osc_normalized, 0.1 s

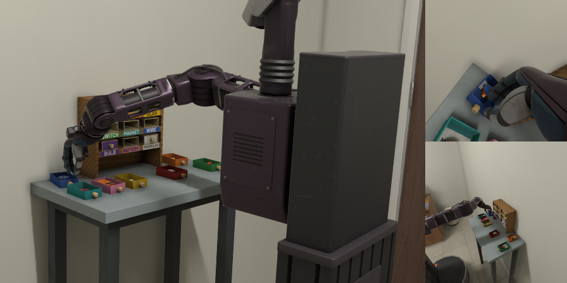R 641 1 895, 9 -2 -100, 98 -17 9, 12, tips 13 27 104, 19 51 105, 5 52 105, -8 34 56, -18 33 50. Base. Camera -572 975 1297, 61 -77 -20, -78 -63 5

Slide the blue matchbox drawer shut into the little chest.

[0.002, -0.009, -0.054, 0.000, 0.000, 0.000, 0.69, 0.000, 0.000, 0.000, 0.000, 0.000, 0.000, 0.000, 0.000, 0.000, 0.000, 0.000, 0.000, 0.000, 0.000, 0.000, 0.000, 0.000, 0.000]
